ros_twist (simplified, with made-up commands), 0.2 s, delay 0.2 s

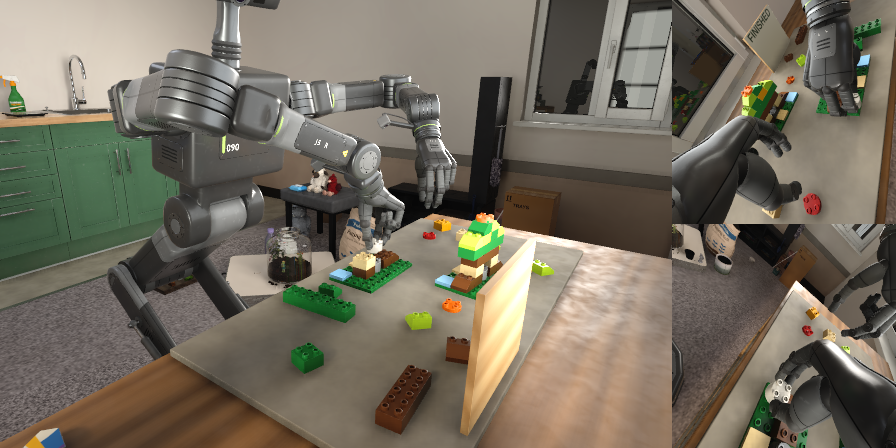R 422 62 793, 0 -1 -100, 0 100 -1, 23, tips 14 26 124, 23 64 125, 5 65 125, -10 43 56, -22 42 51. L 464 217 860, 1 0 -100, -73 69 -1, 41, tips 15 -19 125, 24 -75 125, 6 -75 126, -10 -40 66, -22 -40 59. Base. Camera 880 -691 1117, -57 76 -31, 80 60 1

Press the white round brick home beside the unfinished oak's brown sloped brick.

right_twist: {linear: {x: 0.000, y: 0.000, z: 0.000}, angular: {x: 0.00, y: 0.00, z: 0.00}}
right_gripper: {position: 0.009}
right_thumb: {thumb_x: 0.000, thumb_y: 0.000, thumb_z: 0.000}
right_index: {index_x: 0.000, index_y: 0.000, index_z: 0.000}
right_middle: {middle_x: 0.000, middle_y: 0.000, middle_z: 0.000}
right_ring: {ring_x: 0.000, ring_y: 0.000, ring_z: 0.000}
right_little: {little_x: 0.000, little_y: 0.000, little_z: 0.000}
left_twist: {linear: {x: 0.002, y: 0.000, z: -0.031}, angular: {x: -0.03, y: 0.00, z: -0.08}}
left_gripper: {position: 0.041}
left_thumb: {thumb_x: 0.000, thumb_y: 0.000, thumb_z: 0.000}
left_index: {index_x: 0.000, index_y: 0.000, index_z: 0.000}
left_middle: {middle_x: 0.000, middle_y: 0.000, middle_z: 0.000}
left_ring: {ring_x: 0.000, ring_y: 0.000, ring_z: 0.000}
left_little: {little_x: 0.000, little_y: 0.000, little_z: 0.000}
cmd_vel: {linear: {x: 0.000, y: 0.000}, angular: {z: 0.00}}
